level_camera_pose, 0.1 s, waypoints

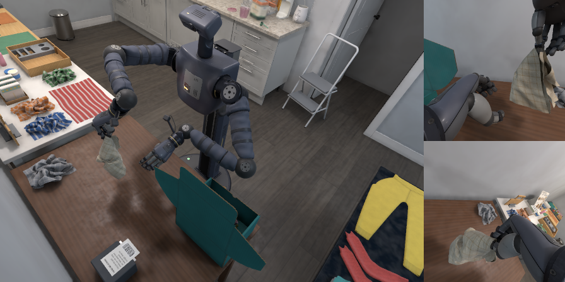R -349 766 731, 0 100 0, -100 0 3, 0, tips 14 40 122, 22 50 126, 3 48 123, -13 46 122, -28 49 109. L -200 880 722, -71 69 -13, 20 37 91, 47, tips 15 -16 124, 21 -78 125, 4 -78 125, -13 -79 121, -27 -80 109. Base. Camera 1057, 8 71 70, 99 -11 0
R413692433500600500400500503000t500500500i500500500m500500500r500500500l500500500 L450720430429569487520537591047t500500500i500500500m500500500r500500500l500500500 B500500500

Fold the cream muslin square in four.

R412691432500600500401500513000t507535479i496475487m502492495 L448719432428567481506533594047r500499500
